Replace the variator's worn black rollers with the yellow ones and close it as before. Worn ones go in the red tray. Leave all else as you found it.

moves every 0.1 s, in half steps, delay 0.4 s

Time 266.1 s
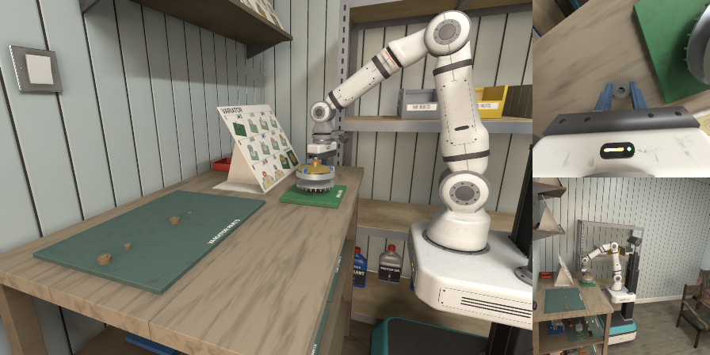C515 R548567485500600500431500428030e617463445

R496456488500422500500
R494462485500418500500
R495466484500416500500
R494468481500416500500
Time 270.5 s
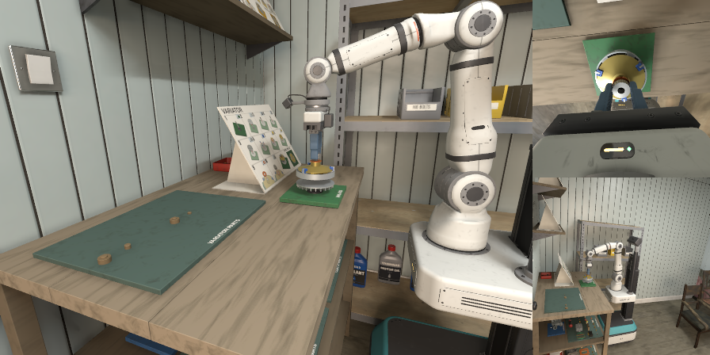C515 R537540449500600500538500593030e625461435

R502500501501620498500
R502500501500620500500
R502500501501620498500
R502500501501620498500
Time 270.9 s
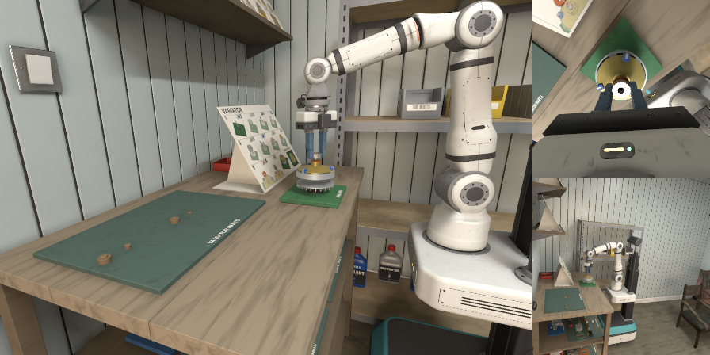C515 R536541449500600500593500537030e626461435

R502500501501620498500
R502500501501620498500
R502500501501620498500
R502500501501620498500
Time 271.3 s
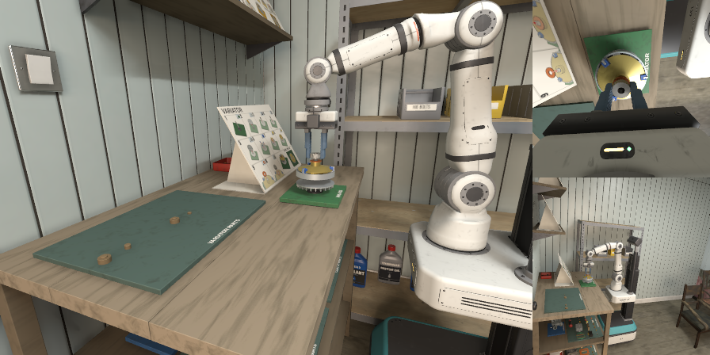C515 R536541449500600500587500451030e626461435

R502500501501620498500
R502500501501618498500
R503500499501618498500
R503500499500620500500
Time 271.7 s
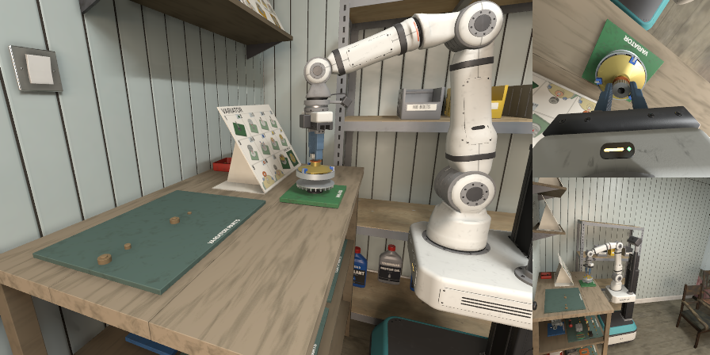C515 R536541449500600500516500401030e626461435

R503500499500620500500
R503500499501620498500
R503500499501620498500
R501500498501620498500
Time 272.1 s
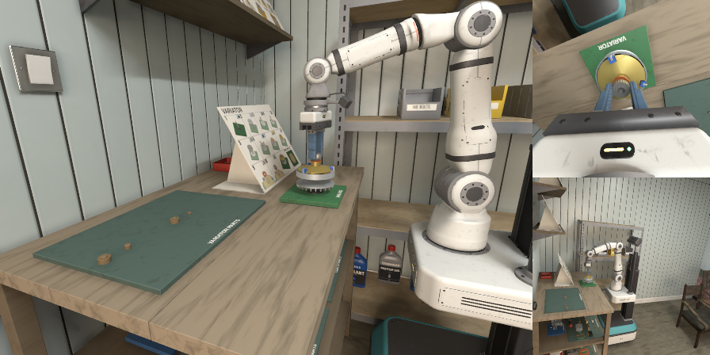C515 R536541449500600500433500426030e625461435

R501500498501620498500
R501500498501620498500
R501500498500620500500
R501500498500620500500
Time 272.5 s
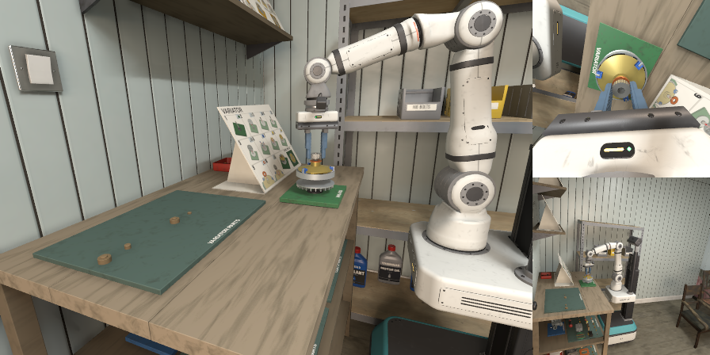C515 R536541449500600500400500506030e626461435

R500500500500612500500
R500496500500570500500
R500492500
R500492500500504500500
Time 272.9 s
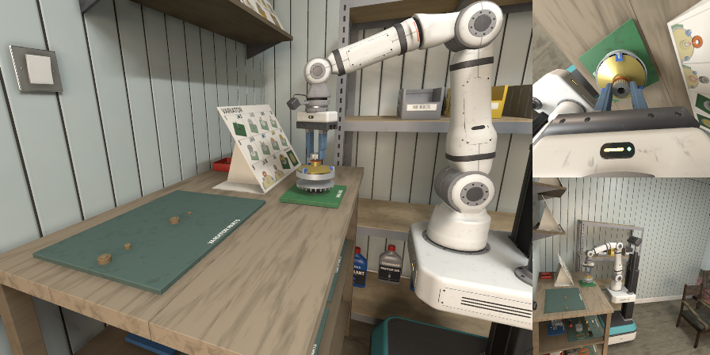C515 R536541449500600500442500582030e626461435

hold
hold
R500496500
R500498500500500500510
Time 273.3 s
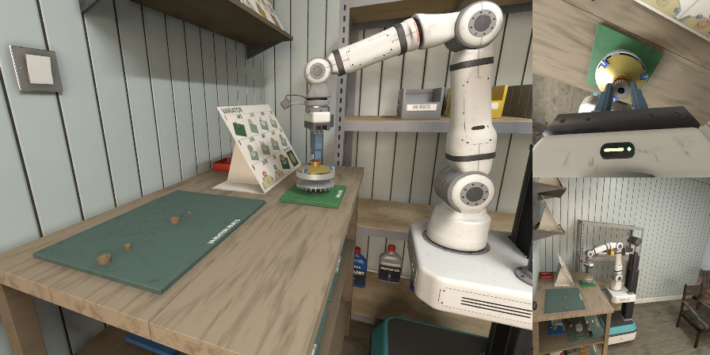C515 R537541449500600500492500600030e626461435

R500500500500500500509
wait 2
R500500500500492500500
R500500500500450500500
R500500500500406500500
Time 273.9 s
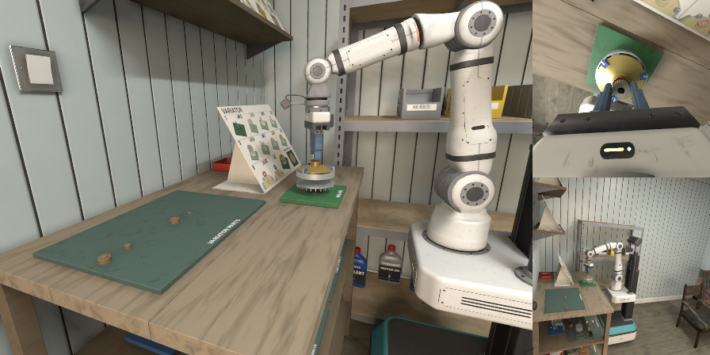C515 R536541449500600500492500600037e625461435

R500500500498384499500
R500500500498380499500
R500500500500380500500
R502500501500380500500
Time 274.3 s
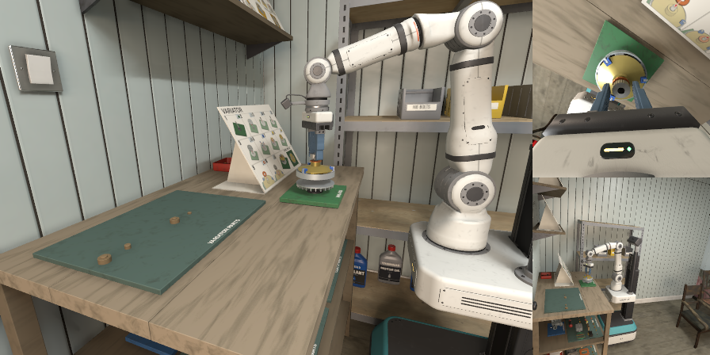C515 R536541449500600500468500595039e625461435

R502500501500380500500
R500500500500382500500
R501500498498382499500
R500500500498380499500
